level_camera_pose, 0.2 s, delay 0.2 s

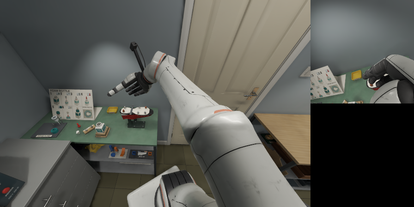R -182 315 479, -85 52 -4, 19 38 90, 136, tips 21 -16 175, 30 148 177, 6 149 178, -18 150 173, -40 147 146. Base. Camera 835, 0 65 76, 100 0 0
R454579370415552496519538590136t500500500i500500500m500500500r500500500l500500500 B500500500

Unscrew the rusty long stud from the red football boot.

B537574432
